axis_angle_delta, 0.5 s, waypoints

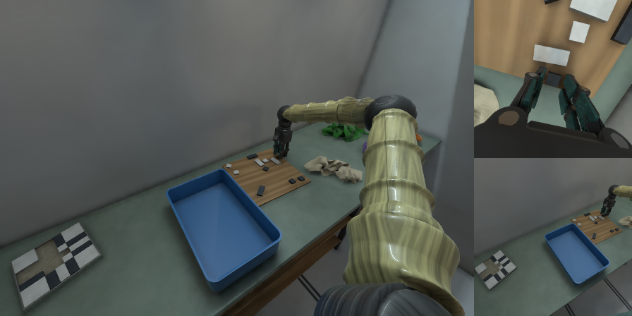R 746 -786 45, 1 0 -100, 100 -7 1, 36. Base. Camera 122 -69 708, 66 -45 -60, -57 -82 -1

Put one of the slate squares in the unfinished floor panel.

position: 0.0 -0.1 -1.6; rotation: -0.01 0.05 -1.00 0.5
base: 0.0 0.0 0.0
